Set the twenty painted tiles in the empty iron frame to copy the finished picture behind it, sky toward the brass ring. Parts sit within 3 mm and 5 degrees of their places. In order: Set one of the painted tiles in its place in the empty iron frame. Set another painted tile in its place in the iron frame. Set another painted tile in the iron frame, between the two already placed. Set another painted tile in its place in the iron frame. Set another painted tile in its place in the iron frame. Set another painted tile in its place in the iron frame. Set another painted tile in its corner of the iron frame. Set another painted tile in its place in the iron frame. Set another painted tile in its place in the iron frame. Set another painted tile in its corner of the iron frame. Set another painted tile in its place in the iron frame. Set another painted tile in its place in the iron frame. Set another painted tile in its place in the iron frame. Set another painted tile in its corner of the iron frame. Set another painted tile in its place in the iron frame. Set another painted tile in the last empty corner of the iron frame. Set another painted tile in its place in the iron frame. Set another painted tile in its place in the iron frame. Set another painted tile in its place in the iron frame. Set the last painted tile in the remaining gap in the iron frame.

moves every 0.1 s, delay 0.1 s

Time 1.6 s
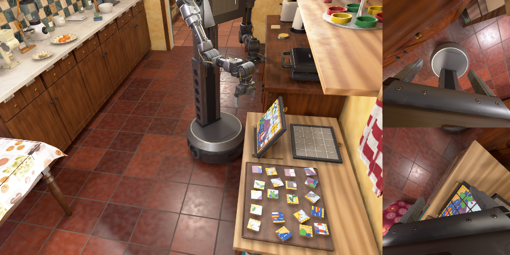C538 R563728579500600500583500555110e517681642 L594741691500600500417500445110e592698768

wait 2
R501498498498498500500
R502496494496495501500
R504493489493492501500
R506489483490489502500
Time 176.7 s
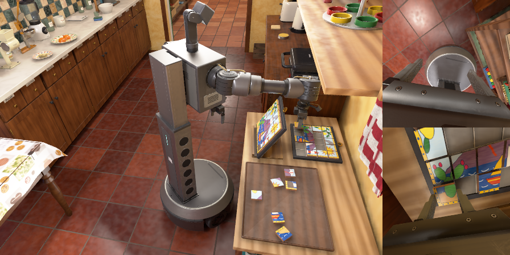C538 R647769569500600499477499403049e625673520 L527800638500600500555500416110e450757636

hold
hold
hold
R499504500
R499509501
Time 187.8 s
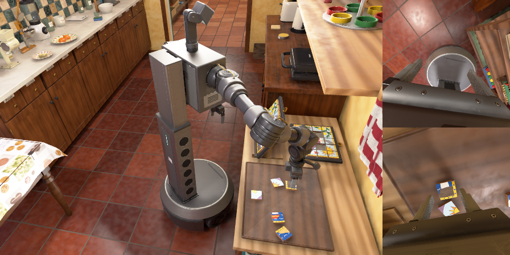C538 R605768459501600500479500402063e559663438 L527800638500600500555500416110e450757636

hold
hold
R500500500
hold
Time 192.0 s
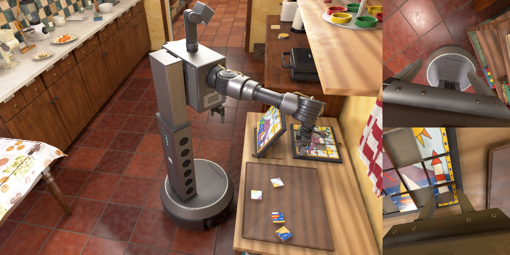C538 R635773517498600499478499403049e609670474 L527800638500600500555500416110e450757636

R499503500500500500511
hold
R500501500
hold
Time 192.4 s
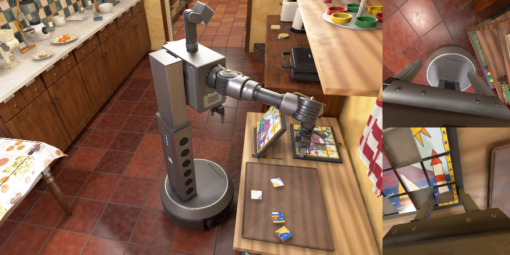C538 R634773516498600499478499403060e609670474 L527800638500600500555500416110e450757636

hold
hold
R500491500
R499482497
R496476485
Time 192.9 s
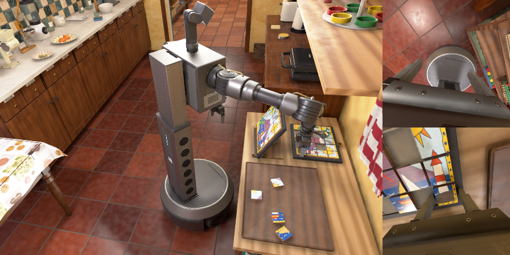C538 R635771516498600500478499402060e608669473 L527800638500600500555500416110e450757636

R491476470500500500503
R484481454500499500500
R478487445
R471494442500499500500
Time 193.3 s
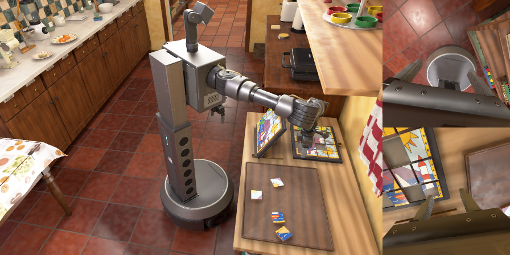C538 R629763501499600500479499402063e596666460 L527800638500600500555500416110e450757636

R466497445
R460498448500499500500
R456499452e443497465
R452499455500499500500e441498468
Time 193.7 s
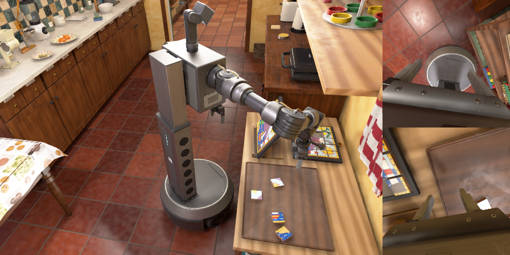C538 R614762482499600500480500402063e576665445 L527800638500600500555500416110e450757636

R449500458e438497471
R446500461500499500500e437494476
R445500464e435493480
R444500466500499499500e434493484
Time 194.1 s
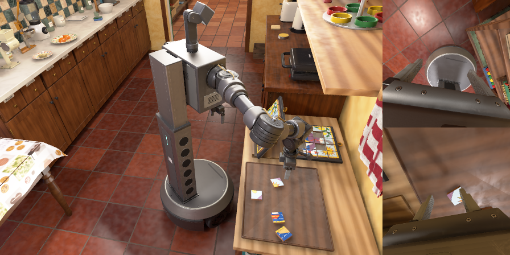C538 R594762467499600500481500402063e552663436 L527800638500600500555500416110e450757636

R444501467e433492489
R443502467500499500500e431490494
R444503468e436491499
R451505471500499500500e444496502
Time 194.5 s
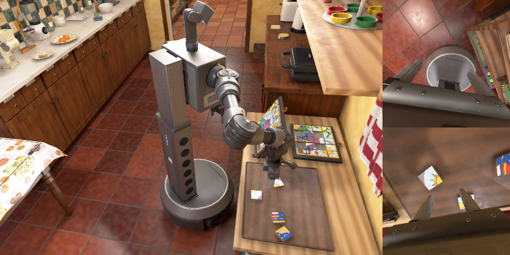C538 R570763453500600500482500402063e526660434 L527800638500600500555500416110e450756636

R461507476
R474509484
R483512490500499500500
R493509495
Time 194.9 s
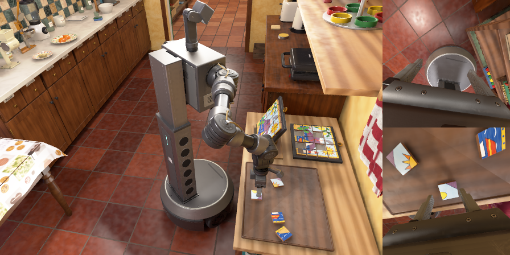C538 R560766448500600500483500401063e513660435 L527800638500600500555500416110e450756636

R498507498
hold
hold
hold
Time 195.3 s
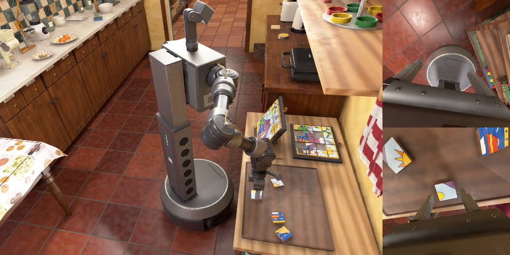C538 R560768448500600500483500401063e513661435 L527800638500600500555500416110e450756636

R500506500
R500511500
R500513500
R500511499
R500507500
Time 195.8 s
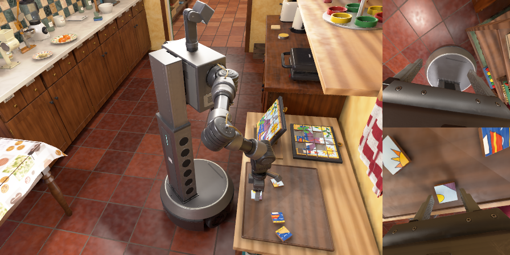C538 R560772448500600500483500401063e514664435 L527800638500600500555500416110e450756636

R500504500
hold
hold
hold
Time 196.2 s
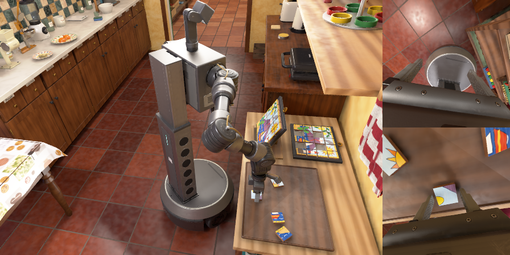C538 R560773447500600500483500401063e514665435 L527800638500600500555500416110e450756636

R500500500500500500481
hold
hold
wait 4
R500500500500500500490
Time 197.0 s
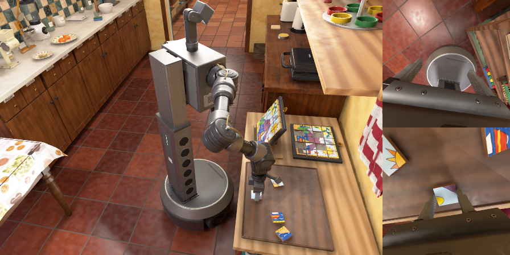C538 R560774447500600500483500401049e514665435 L527800638500600500555500416110e450756636

hold
hold
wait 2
R500491500e497495500
R502483502500501500500e499489500
